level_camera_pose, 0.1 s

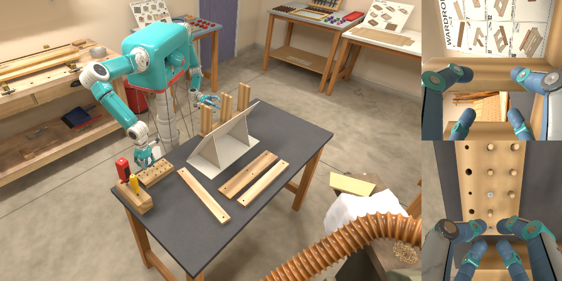R -309 929 902, 1 100 0, 2 0 -100, 20, tips 0 -17 123, 16 0 123, 0 16 123, -16 0 123. L 46 921 1413, 74 -1 -67, -47 71 -53, 57, tips 0 35 123, 34 0 123, 0 -35 123, -35 0 123. Base. Camera 1033, 0 65 76, 100 -1 0
R423732475501600500502500400020t500500500i500500500m500500500r500500500 L511730603574499433453571447057t500500500i500500500m500500500r500500500 B500500500

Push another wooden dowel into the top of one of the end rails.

R423740476501600501502501400020m500501500 L511730603574499433453571447056i501500500
